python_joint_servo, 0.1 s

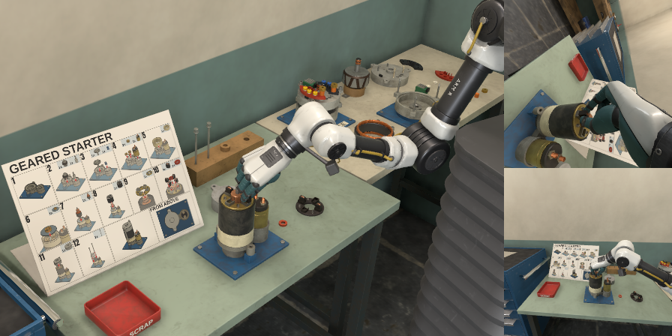R joints 13 8 102 -2 -68 -22, 527 -324 183, 18 -41 -90, 96 27 6, 0, tips 15 37 125, 16 58 126, 7 44 68, -10 41 61, -21 40 55. Torso joints 449. Base. Camera 1197 760 1107, -44 -71 -56, -86 50 5
arm.servo_j([0.222, 0.145, 1.780, -0.043, -1.195, -0.392])
arm.gripper.move(0.000)
arm.move_thumb(0.015, 0.037, 0.125)
arm.move_index(0.016, 0.058, 0.126)
arm.move_middle(0.007, 0.044, 0.068)
arm.move_ring(-0.010, 0.041, 0.061)
arm.move_little(-0.021, 0.040, 0.055)
torso.move(0.449)
base.move(0.000, 0.000, 0.000)

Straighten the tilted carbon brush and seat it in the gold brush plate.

arm.servo_j([0.225, 0.147, 1.784, -0.040, -1.206, -0.393])
arm.move_thumb(0.017, 0.044, 0.123)
arm.move_index(0.017, 0.051, 0.124)
